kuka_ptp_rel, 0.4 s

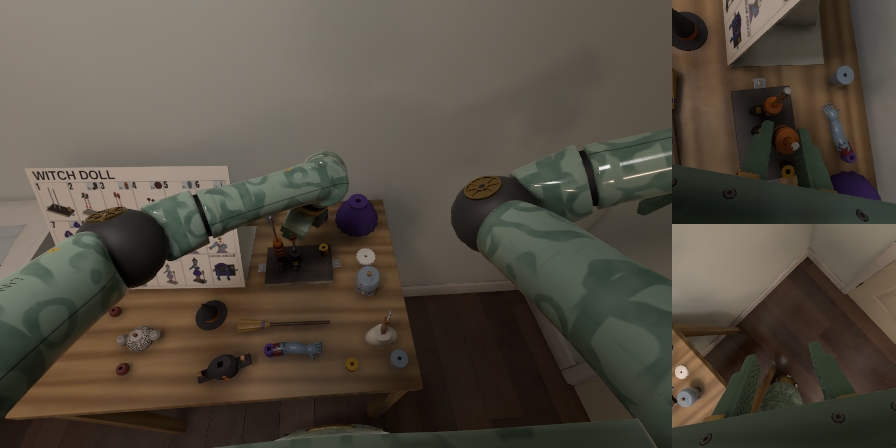R joints 69 -12 59 128 10 -162 -173, 354 -476 374, 28 -18 -94, -51 -86 1, 52. L joints 67 4 -83 66 83 -121 -5, 528 74 152, 21 39 -90, 94 -33 7, 23. Torso joints 390. Base. Head -3 52. Camera 124 -4 680, 61 -4 -79, -6 -100 0

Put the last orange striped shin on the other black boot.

R: PTP_REL {A1 -0.03, A2 0.01, A3 -0.01, A4 -0.05, A5 0.00, A6 0.04, A7 0.03}
L: PTP_REL {A1 -3.77, A2 -3.53, A3 -2.04, A4 -10.01, A5 -8.58, A6 11.26, A7 -7.25}
L: GRIP(0.0)
